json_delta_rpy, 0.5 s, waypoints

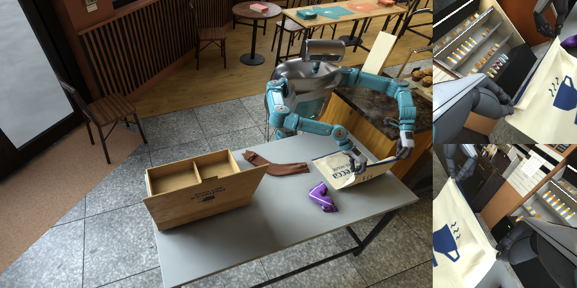R 686 -88 175, 18 8 -98, 89 41 20, 0, tips 13 37 125, 23 49 125, 5 54 126. L 687 177 176, 18 -8 -98, -89 41 -20, 0, tips 14 -39 125, 23 -48 125, 5 -50 126. Base. Camera 1227 -977 1162, -67 22 -70, 33 95 -2

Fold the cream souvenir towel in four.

{"right": {"position": {"x": -57.5, "y": -0.9, "z": -12.6}, "rotation": {"roll": -2.3, "pitch": 5.1, "yaw": 0.1}, "thumb": {"thumb_x": 3.8, "thumb_y": 25.8, "thumb_z": -9.9}, "index": {"index_x": -3.6, "index_y": -12.7, "index_z": -5.9}, "middle": {"middle_x": -0.6, "middle_y": -9.4, "middle_z": -4.3}}, "left": {"position": {"x": -57.8, "y": -0.3, "z": -12.3}, "rotation": {"roll": 2.2, "pitch": 4.8, "yaw": 0.1}, "grip": 0.01, "thumb": {"thumb_x": 3.0, "thumb_y": -22.6, "thumb_z": -8.6}, "index": {"index_x": -4.4, "index_y": 13.7, "index_z": -6.0}, "middle": {"middle_x": 0.2, "middle_y": 6.9, "middle_z": -3.6}}, "base": {"forward": -0.1, "left": -0.1, "turn_left": 0.0}}
